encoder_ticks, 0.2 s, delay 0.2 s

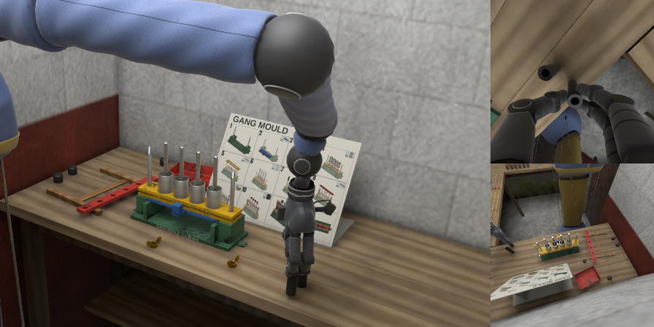R joints 93 81 -123 106 -60 -8 -114, 534 -646 92, 1 0 -100, -69 -72 -1, 11, tips 0 -17 175, 15 16 177, -15 17 177. Torso joints 878. Base. Camera -565 -1238 860, 76 52 -39, 58 -81 6
3104,2970,644,3252,1366,1957,756,11,0,-17,175,15,16,177,-15,17,177,878,0,0,2048

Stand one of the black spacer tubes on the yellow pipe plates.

3142,2945,702,3310,1265,1973,941,0,0,2,166,15,0,171,-15,0,170,878,0,0,2048
